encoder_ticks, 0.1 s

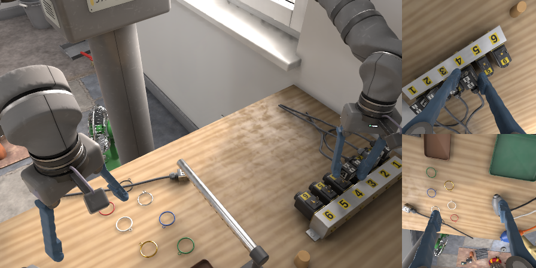R joints 71 54 -66 98 124 -125 70, 539 -330 176, 0 0 -100, 24 -97 0, 124. L joints 91 15 -117 41 -87 79 -47, 732 184 97, 9 -10 -99, -72 -70 1, 37. Camera 884 -364 665, -56 45 -70, 63 78 0
2860,2662,1298,3161,3458,630,2848,124,3082,2214,717,2513,1053,2946,1519,37

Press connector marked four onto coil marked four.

2860,2662,1299,3161,3458,631,2847,124,3077,2212,718,2507,1052,2942,1515,28
